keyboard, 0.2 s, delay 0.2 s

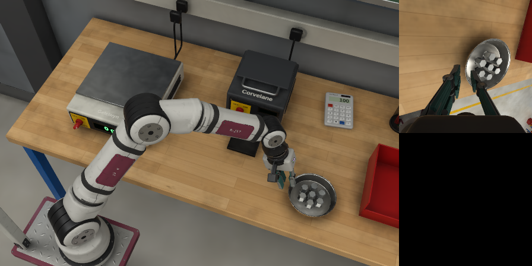R 268 1218 635, 32 94 -11, 88 -34 -33, 22. Camera 1292, 0 83 56, 100 0 0

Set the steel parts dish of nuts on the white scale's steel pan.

> d5 f14 s2
